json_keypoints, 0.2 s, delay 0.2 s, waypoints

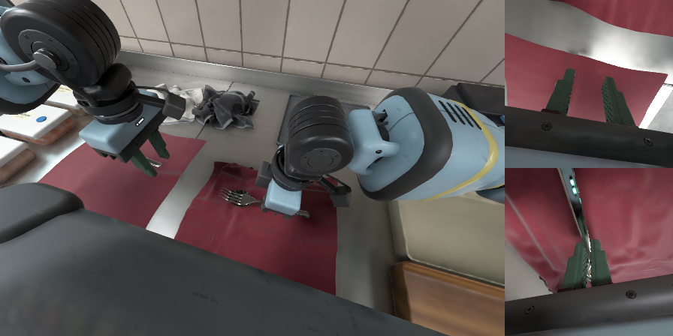R 364 40 32, -1 21 -98, -100 -7 0, 7. L 348 268 104, 0 0 -100, -100 0 0, 35. Base. Head 17 54. Camera 194 22 391, 56 17 -81, 30 -95 0
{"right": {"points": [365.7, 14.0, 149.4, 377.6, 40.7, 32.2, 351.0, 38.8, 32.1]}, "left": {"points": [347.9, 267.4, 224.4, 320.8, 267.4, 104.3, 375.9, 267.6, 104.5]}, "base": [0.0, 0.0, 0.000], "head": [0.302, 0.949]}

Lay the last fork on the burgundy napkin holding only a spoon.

{"right": {"points": [366.2, 12.0, 145.4, 384.0, 39.1, 28.3, 345.7, 36.6, 28.1]}, "left": {"points": [347.0, 268.6, 224.3, 320.4, 268.1, 104.0, 375.5, 268.3, 104.5]}, "base": [-0.6, 0.0, 0.000], "head": [0.299, 0.950]}
